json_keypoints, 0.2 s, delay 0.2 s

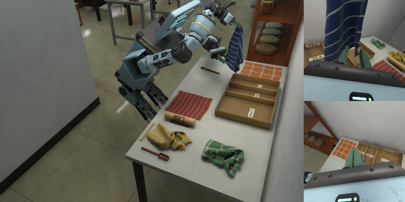R 629 26 1268, 70 43 -57, 53 -85 1, 2. L 578 23 1024, 76 -63 -17, -64 -77 -1, 32. Base. Camera 876 -1483 1825, -41 69 -60, 88 47 -7
{"right": {"points": [545.7, -26.5, 1336.7, 623.4, 34.7, 1267.9, 634.9, 16.3, 1268.1]}, "left": {"points": [487.4, 98.5, 1044.8, 561.4, 2.7, 1024.0, 594.9, 42.7, 1024.4]}, "base": [0.0, 0.0, 0.000]}

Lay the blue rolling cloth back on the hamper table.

{"right": {"points": [545.6, -26.5, 1336.7, 623.7, 34.2, 1268.0, 634.6, 16.8, 1268.1]}, "left": {"points": [487.5, 98.6, 1045.0, 571.6, 15.0, 1024.2, 584.7, 30.5, 1024.4]}, "base": [0.1, 0.0, 0.000]}
